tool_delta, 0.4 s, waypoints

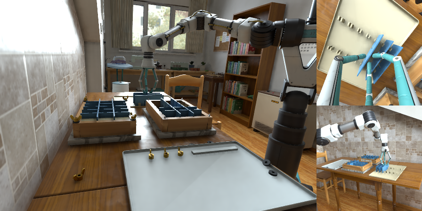R -58 214 1112, 0 100 1, 27 0 -96, 24, tips 0 -18 199, 16 9 200, -16 9 200. Base. Camera 288, 1 26 97, 100 -5 0

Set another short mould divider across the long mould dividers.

R500499511500500500501t500500500i500500500m500500500 B500500500
